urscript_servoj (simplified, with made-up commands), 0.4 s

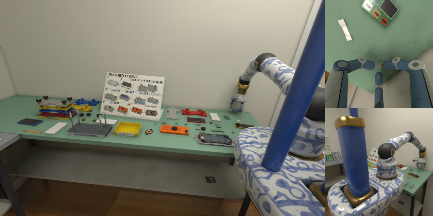R joints -5 69 -17 57 19 57 -20, 672 -29 23, 0 -1 -100, 99 16 0, 22, tips 0 -19 133, 16 10 132, -16 10 132. Torso joints 589. Base. Camera -466 471 504, 92 5 -40, 8 -100 5
servoj([-0.0952, 1.1966, -0.3015, 0.9886, 0.3234, 0.9993, -0.3556])
rq_move(215)
set_thumb([0.000, -0.019, 0.133])
set_index([0.016, 0.010, 0.132])
set_middle([-0.016, 0.010, 0.132])
set_torso([0.589])
set_base([0.000, 0.000, 0.0000])

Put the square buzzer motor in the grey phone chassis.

servoj([-0.0909, 1.2294, -0.2972, 0.9389, 0.3208, 1.0086, -0.3577])
rq_move(216)
set_index([0.016, 0.009, 0.132])
set_middle([-0.017, 0.010, 0.132])
set_base([0.000, 0.000, 0.0001])
